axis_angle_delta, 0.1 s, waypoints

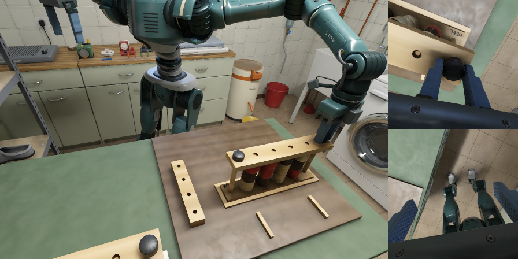R 416 21 384, 0 0 -100, 0 -100 0, 110. L 113 728 182, 0 0 -100, -89 45 0, 29. Base. Camera 706 691 544, -65 -46 -61, -60 80 4

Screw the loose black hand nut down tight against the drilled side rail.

right position: 0.0 0.0 -0.1
left position: 0.0 -0.1 0.1; rotation: -0.03 0.02 -1.00 1.9; gripper: 2.3
base: 0.0 0.0 0.0
